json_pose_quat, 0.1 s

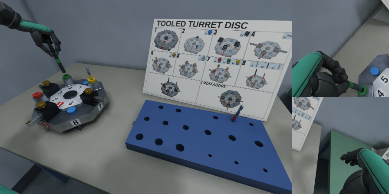R 373 -400 306, 0 1 -100, 90 -43 0, 96, tips 15 -12 123, 21 106 124, 4 106 125, -13 107 122, -28 104 102. L 545 576 209, 6 1 -100, -96 27 -5, 5, tips 15 -36 124, 24 -52 124, 7 -60 126, -10 -43 56, -22 -42 51. Base. Head 17 32. Camera 152 27 388, 72 25 -64, 29 -96 -4
{"right": {"position": [0.373, -0.400, 0.306], "rotation": [0.004, -0.844, -0.536, -0.001], "gripper": 0.096, "thumb": [0.015, -0.012, 0.123], "index": [0.021, 0.106, 0.124], "middle": [0.004, 0.106, 0.125], "ring": [-0.013, 0.107, 0.122], "little": [-0.028, 0.104, 0.102]}, "left": {"position": [0.545, 0.576, 0.209], "rotation": [0.025, -0.605, 0.796, -0.012], "gripper": 0.005, "thumb": [0.015, -0.036, 0.124], "index": [0.024, -0.052, 0.124], "middle": [0.007, -0.060, 0.126], "ring": [-0.010, -0.043, 0.056], "little": [-0.022, -0.042, 0.051]}, "base": [0.000, 0.000, 0.000], "head": [0.300, 0.555]}

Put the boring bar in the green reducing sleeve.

{"right": {"position": [0.372, -0.401, 0.306], "rotation": [0.004, -0.844, -0.536, -0.002]}, "left": {"position": [0.544, 0.574, 0.204], "rotation": [0.038, -0.605, 0.795, -0.015], "gripper": 0.000, "thumb": [0.015, -0.050, 0.119], "index": [0.023, -0.050, 0.124], "middle": [0.006, -0.048, 0.120], "ring": [-0.010, -0.042, 0.056], "little": [-0.021, -0.041, 0.051]}}
